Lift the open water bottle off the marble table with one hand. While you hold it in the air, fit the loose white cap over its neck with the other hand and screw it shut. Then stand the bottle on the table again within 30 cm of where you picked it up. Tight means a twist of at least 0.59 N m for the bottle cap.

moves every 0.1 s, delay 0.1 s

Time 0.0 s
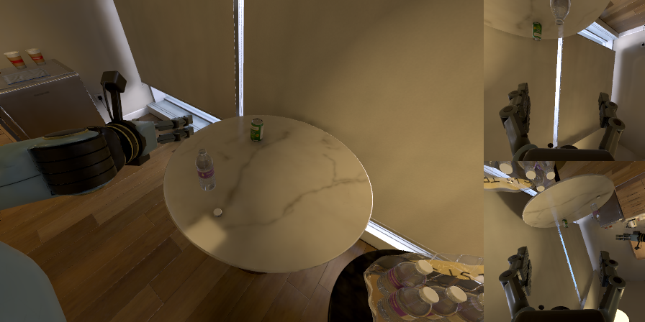C543 R631569254455544578411474463104e592533164 L456559350510534593401502510104e382526258 E540543

hold
E491494
E469480
E446465
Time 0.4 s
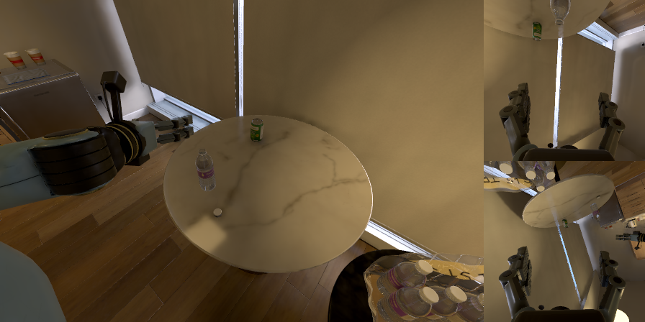C543 R631569255455544578411474463104e593533164 L455559350510534593400502510104e382526257 E540543

E436458
E449467
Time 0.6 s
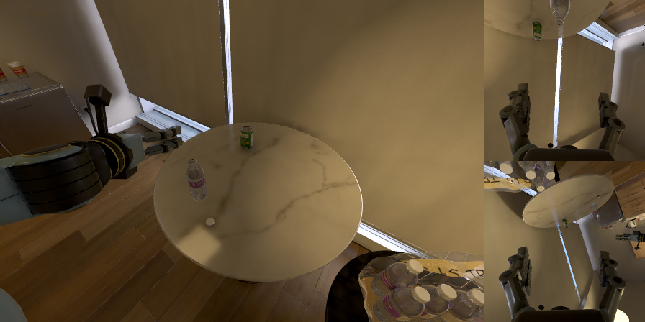C540 R628570265449544573414474455104e598534172 L445560345502534594400502501104e380527246 E535540

hold
hold
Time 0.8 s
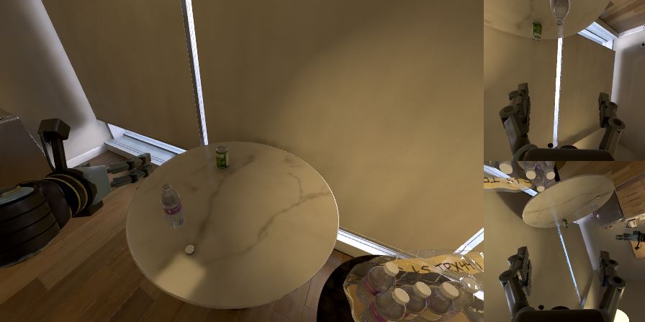C535 R623571281439544566421474445104e605535184 L431562336490534593401502488104e379529229 E528535

hold
hold
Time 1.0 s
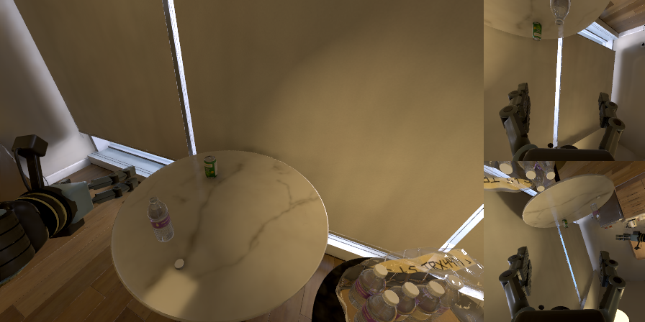C533 R621572286437544564423474441104e607536188 L427562333486534593401502484104e379529224 E525533

hold
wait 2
R500504500e500504500 L500504500e500504500
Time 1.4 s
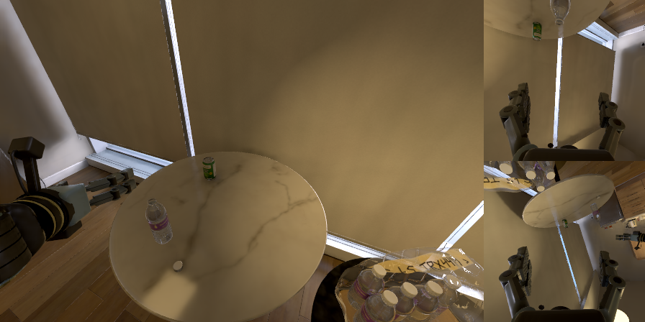C533 R620572286437544563423474441104e607536189 L426562333485534593401502484104e379529224 E525533

R500511500e500512500 L500511500e500512500
R500520500e500520500 L500520500e500520500
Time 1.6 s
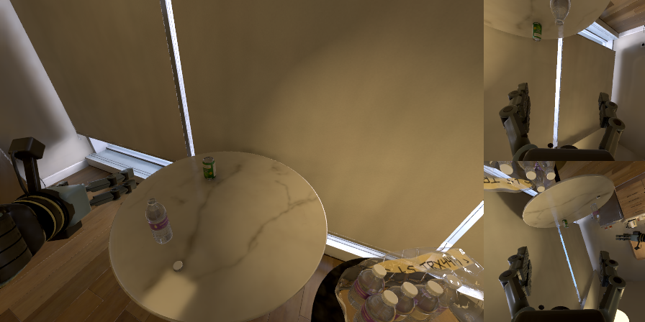C533 R620572286437544563423475441104e607535189 L426563333485534593401502484104e379529224 E525533

R500524500e500524500 L500524500e501524499
R500524500e500524500 L500524500e501524499
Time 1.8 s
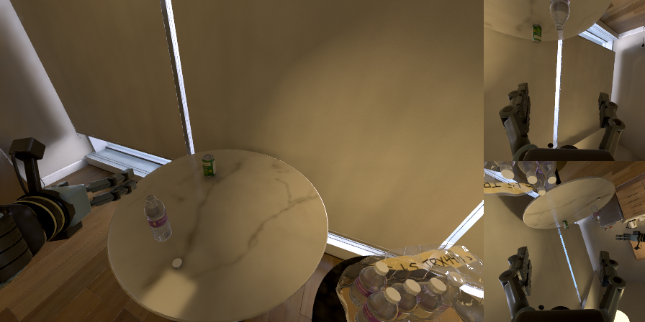C533 R620572286436544563423474441104e607535189 L426563333485534593401502484104e379528224 E525533

R500520500e501521499 L500520500e498520501
R500512500e501514499 L500512500e497513502
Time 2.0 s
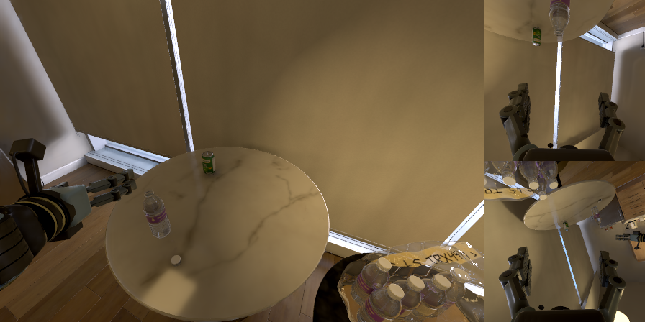C533 R620573286436544563423474441104e607535189 L426563333485534593401502483104e380529223 E525533

hold
hold
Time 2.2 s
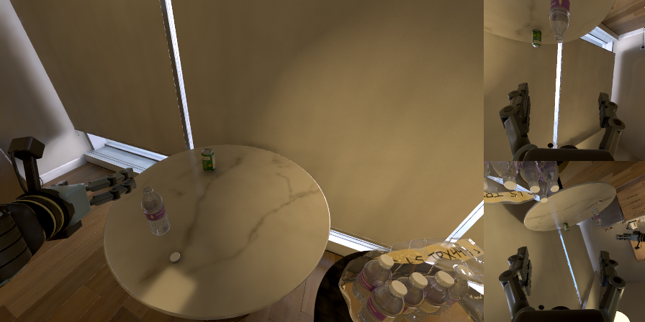C533 R620572286436544563423474441104e607536189 L426562333485534593401502484104e379529224 E525533

hold
hold
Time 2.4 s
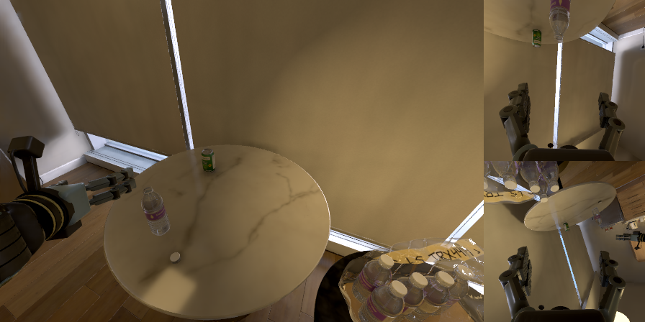C533 R621572286437544563423475441104e607536189 L426562333485534593401502484104e379529224 E525533

L500501500500499498500
L500506501501496490500
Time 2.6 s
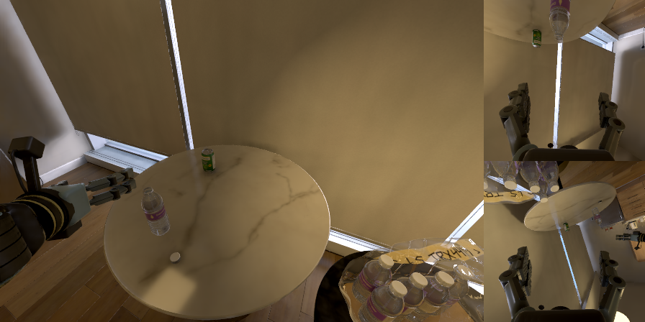C533 R620572286437544563423474441104e607536189 L426562333485534593401502484104e379529224 E525533

L500512503501493481500
L500519506501489471500
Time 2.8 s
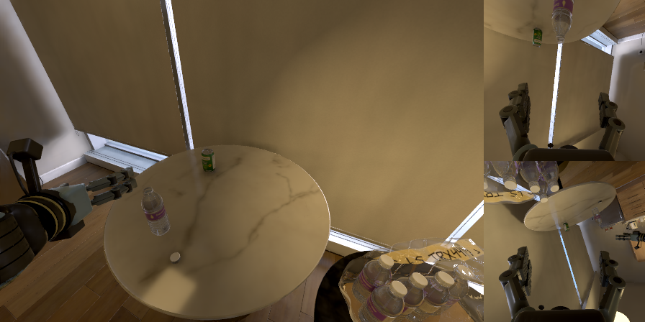C533 R620572286437544563423474441104e607536189 L426564333485535593403511480104e380530224 E525533

L501523507502486464500
L501526507502484460500
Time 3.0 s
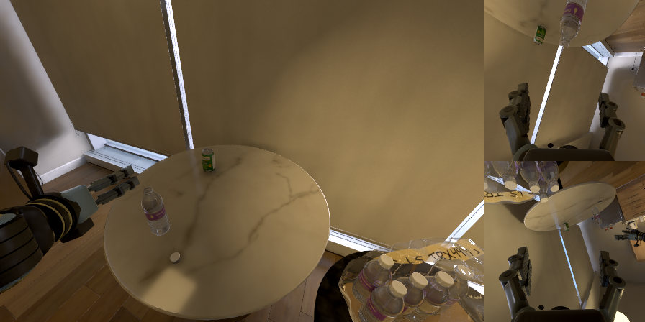C533 R620572286437544563423474441104e607536189 L426568334486537592409532473104e381531224 E525533

L502526507502483459500
L501526507501482459500
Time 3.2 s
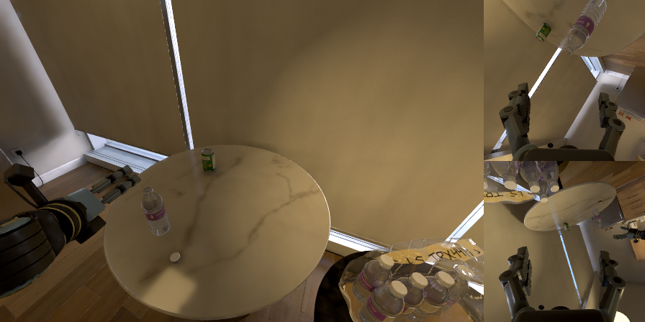C533 R620572286437544563423474441104e607536189 L427573336486540591425556464104e384534224 E525533

L501526507501481459500
L501526507501481460500
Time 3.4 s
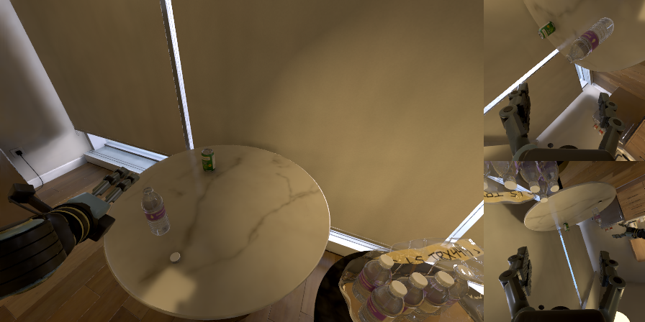C533 R620572286437544563423474441104e607536189 L427578337487543589449574456104e386536225 E525533

L501526507501481461500
L501526507501480461500
